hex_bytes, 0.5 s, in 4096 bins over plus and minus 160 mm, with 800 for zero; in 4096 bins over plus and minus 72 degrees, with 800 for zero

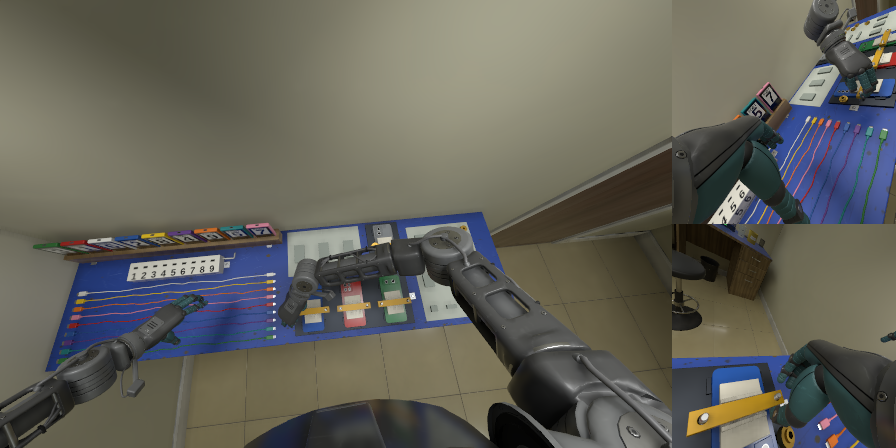R -128 817 -3, 0 100 0, -60 0 -80, 34, tips 15 22 125, 24 71 125, 6 72 125, -10 40 66. L -423 709 -27, 0 100 0, -44 0 -90, 96, tips 15 12 123, 21 -106 124, 4 -106 125, -13 -107 122. Base. Head -9 69. Camera 864, 0 93 36, 100 0 0

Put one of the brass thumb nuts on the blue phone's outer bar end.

7FE8027F77F37FB664A4F800800800800800800800800800800800800800800800800800800000800800800800800800800800800800800800800800800800800
